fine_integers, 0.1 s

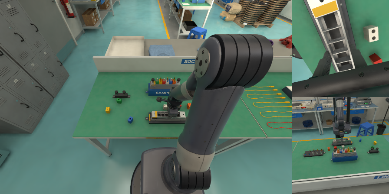R 382 1 71, 7 1 -100, 100 -1 7, 43. Base. Head 0 52. Camera 16 154 713, 62 0 -78, 0 -100 0
38207,88,7058,22029,21823,924,4344,0,0,0,11,9002

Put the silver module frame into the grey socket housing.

38230,-25,6809,22204,21992,244,3348,11,7,-2,15,8996
